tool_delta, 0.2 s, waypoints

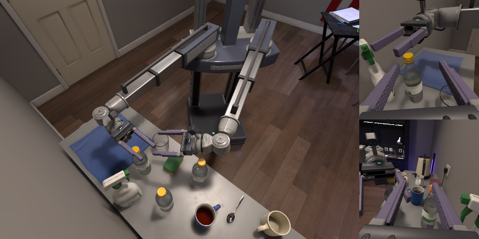R -133 593 285, 78 6 -62, -62 0 -79, 52. L -96 629 338, -96 22 15, 16 0 99, 80. Camera 868, -2 81 58, 100 2 0

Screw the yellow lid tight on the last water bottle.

R484505455518494498500 L516482526504505499500
